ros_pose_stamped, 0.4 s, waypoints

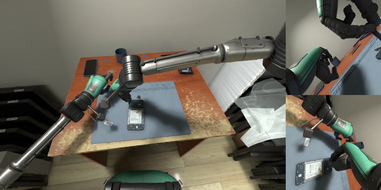R 438 68 845, 4 -25 -97, 61 77 -17, 0, tips 15 36 125, 21 47 122, 4 52 123, -9 33 67, -19 34 62. L 555 162 822, 74 -24 -63, -53 37 -76, 11, tips 17 -29 106, 18 -65 108, 7 -44 74, -10 -40 66, -21 -39 60. Base. Head 0 44. Camera 148 0 1259, 60 0 -80, 0 -100 0
right_pose: {position: {x: 0.4380, y: 0.0678, z: 0.8453}, orientation: {x: 0.319, y: 0.939, z: -0.112, w: 0.060}}
right_gripper: {position: 0.0000}
right_thumb: {thumb_x: 0.0153, thumb_y: 0.0361, thumb_z: 0.1248}
right_index: {index_x: 0.0210, index_y: 0.0473, index_z: 0.1221}
right_middle: {middle_x: 0.0042, middle_y: 0.0516, middle_z: 0.1229}
right_ring: {ring_x: -0.0087, ring_y: 0.0328, ring_z: 0.0672}
right_little: {little_x: -0.0195, little_y: 0.0338, little_z: 0.0622}
left_pose: {position: {x: 0.5549, y: 0.1624, z: 0.8221}, orientation: {x: -0.460, y: 0.777, z: -0.322, w: 0.283}}
left_gripper: {position: 0.0106}
left_thumb: {thumb_x: 0.0174, thumb_y: -0.0286, thumb_z: 0.1063}
left_index: {index_x: 0.0178, index_y: -0.0648, index_z: 0.1078}
left_middle: {middle_x: 0.0065, middle_y: -0.0436, middle_z: 0.0740}
left_ring: {ring_x: -0.0096, ring_y: -0.0400, ring_z: 0.0659}
left_little: {little_x: -0.0209, little_y: -0.0392, little_z: 0.0597}
base: {forward: 0.0000, left: 0.0000, turn_left: 0.000}
head: {pan: 0.003, tilt: 0.766}

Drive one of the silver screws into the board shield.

right_pose: {position: {x: 0.4396, y: 0.0680, z: 0.8454}, orientation: {x: 0.473, y: 0.872, z: -0.120, w: 0.039}}
right_thumb: {thumb_x: 0.0148, thumb_y: 0.0410, thumb_z: 0.1235}
right_index: {index_x: 0.0208, index_y: 0.0459, index_z: 0.1209}
right_middle: {middle_x: 0.0044, middle_y: 0.0500, middle_z: 0.1225}
right_ring: {ring_x: -0.0088, ring_y: 0.0320, ring_z: 0.0678}
right_little: {little_x: -0.0190, little_y: 0.0334, little_z: 0.0625}
left_pose: {position: {x: 0.5550, y: 0.1624, z: 0.8221}, orientation: {x: -0.463, y: 0.777, z: -0.324, w: 0.278}}
left_gripper: {position: 0.0111}
left_thumb: {thumb_x: 0.0173, thumb_y: -0.0280, thumb_z: 0.1065}
left_index: {index_x: 0.0180, index_y: -0.0647, index_z: 0.1078}
left_middle: {middle_x: 0.0065, middle_y: -0.0437, middle_z: 0.0742}
left_ring: {ring_x: -0.0096, ring_y: -0.0400, ring_z: 0.0658}
left_little: {little_x: -0.0206, little_y: -0.0393, little_z: 0.0598}
base: {forward: -0.0001, left: 0.0000, turn_left: 0.000}
head: {pan: 0.004, tilt: 0.766}
